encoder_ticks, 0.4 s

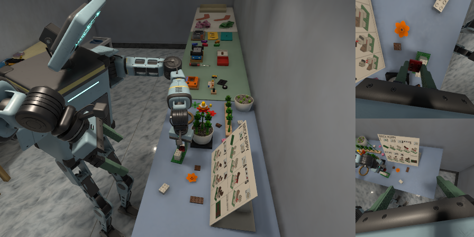R joints -14 142 35 88 -31 57 -24, 526 -245 1329, 40 41 -82, 71 -70 0, 110. L joints 99 33 -107 93 -95 76 -19, 478 182 926, 0 7 -100, -99 -17 -1, 31. Torso joints 503. Base. Camera 855 -510 1753, -39 67 -63, 88 47 -3
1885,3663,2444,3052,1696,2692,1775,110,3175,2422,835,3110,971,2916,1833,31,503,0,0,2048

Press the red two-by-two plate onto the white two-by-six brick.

1885,3663,2444,3052,1696,2692,1775,110,3148,2469,812,3178,923,2885,1869,0,503,0,0,2048
